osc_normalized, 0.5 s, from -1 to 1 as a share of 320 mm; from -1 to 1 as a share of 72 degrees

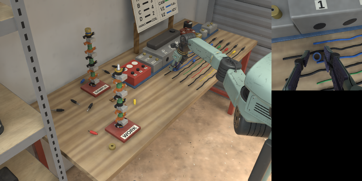R 931 -367 748, 38 -7 -92, 0 -100 7, 40. Base. Camera -54 735 1674, 62 -50 -61, -63 -78 0

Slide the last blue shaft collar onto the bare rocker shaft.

[0.000, 0.000, 0.000, 0.000, 0.000, 0.000, 0.65, 0.000, 0.000, 0.000]
